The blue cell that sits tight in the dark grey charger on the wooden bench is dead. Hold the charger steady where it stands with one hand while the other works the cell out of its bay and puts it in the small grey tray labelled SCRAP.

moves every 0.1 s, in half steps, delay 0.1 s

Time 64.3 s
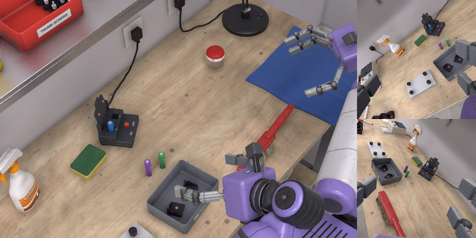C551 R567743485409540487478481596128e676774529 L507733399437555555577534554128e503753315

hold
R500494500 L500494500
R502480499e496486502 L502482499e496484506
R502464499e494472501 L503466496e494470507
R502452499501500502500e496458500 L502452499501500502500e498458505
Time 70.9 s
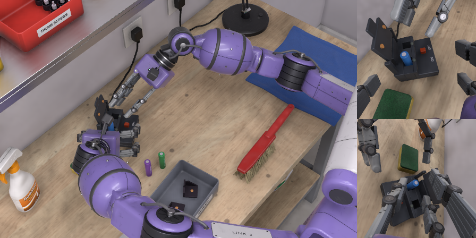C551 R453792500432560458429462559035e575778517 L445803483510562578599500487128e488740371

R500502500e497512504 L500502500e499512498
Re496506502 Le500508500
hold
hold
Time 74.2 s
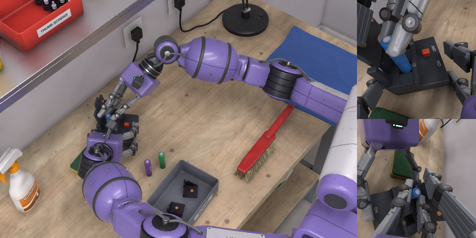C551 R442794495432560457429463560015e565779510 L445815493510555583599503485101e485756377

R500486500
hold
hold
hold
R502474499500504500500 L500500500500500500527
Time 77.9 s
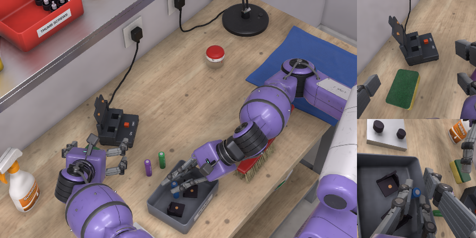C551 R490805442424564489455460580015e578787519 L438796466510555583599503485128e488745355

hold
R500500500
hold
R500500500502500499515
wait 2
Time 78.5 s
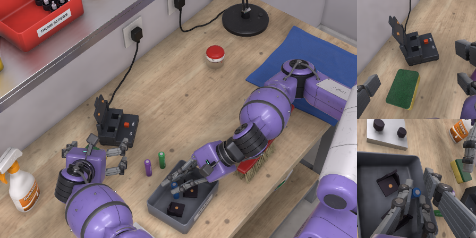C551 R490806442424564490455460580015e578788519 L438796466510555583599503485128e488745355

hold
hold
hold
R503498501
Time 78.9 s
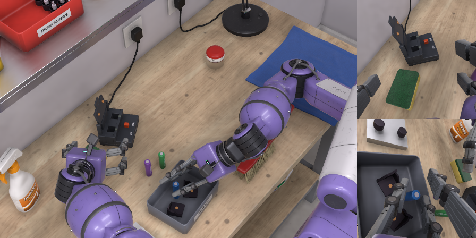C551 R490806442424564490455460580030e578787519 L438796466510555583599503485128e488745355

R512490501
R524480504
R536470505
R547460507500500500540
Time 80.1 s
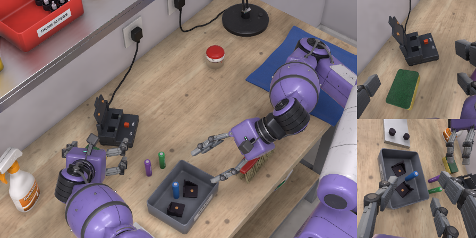C551 R513786445424564490455459580070e586774527 L438796466510555583599503485128e488745355

hold
hold
R500500500
hold
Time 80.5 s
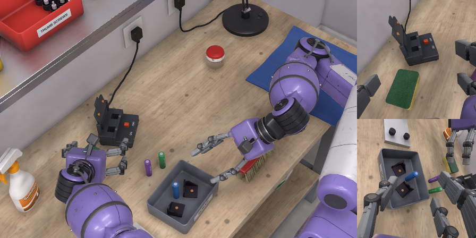C551 R512786445424564490455460580070e586774527 L438796466510555583599503485128e488745355

hold
hold
hold
hold
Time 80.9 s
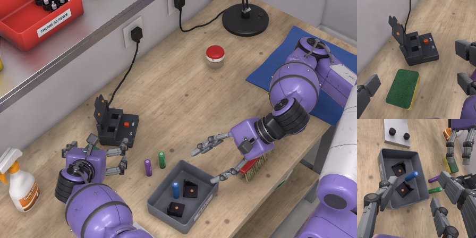C551 R512786445424564490455460580070e586774527 L438796466510555583599503485128e488745355

done
